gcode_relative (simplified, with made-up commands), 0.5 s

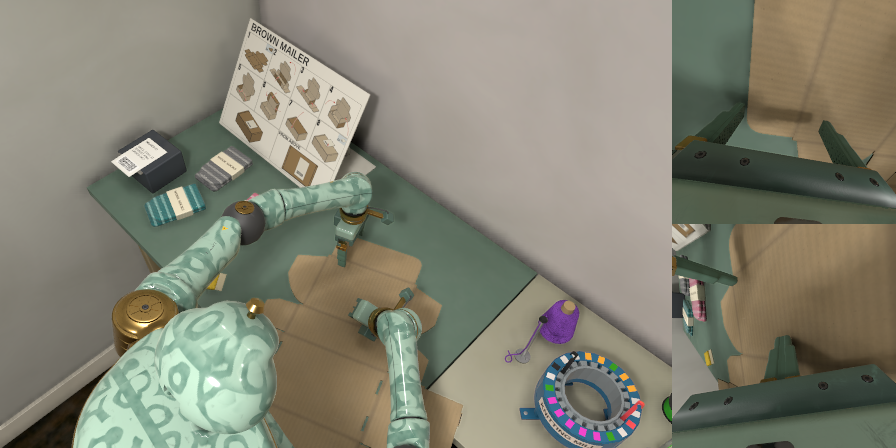R 486 186 17, 6 69 -72, 47 -66 -59, 0. L 593 343 31, -5 -2 -100, -89 -46 5, 104. Base. Camera 5 -326 1258, 39 48 -79, 78 -62 0

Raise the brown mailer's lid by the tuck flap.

T2 G91 G1 X0.3 Y0.5 Z-2.5
